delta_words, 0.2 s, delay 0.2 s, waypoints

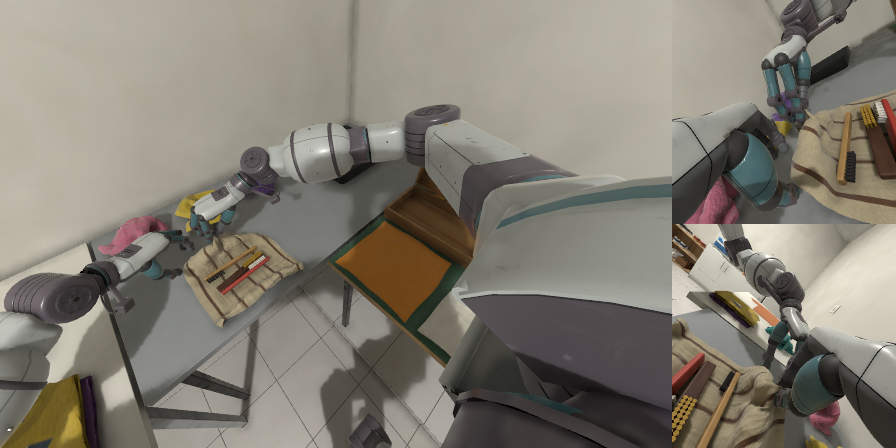R -366 509 413, -42 89 -16, -66 -42 -62, 0, tips 21 47 154, 30 63 155, 6 60 154. L -441 542 352, 6 93 37, -17 38 -91, 50, tips 21 -23 153, 30 -93 155, 6 -93 155. Base. Head -45 48. Camera 1407, 0 74 67, 100 0 0

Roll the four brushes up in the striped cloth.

Rt503522492i499485494m500495497 L right 1 down 4 near 1 tipaway 0 open 8t500504500i500496500m500496500 B500500500
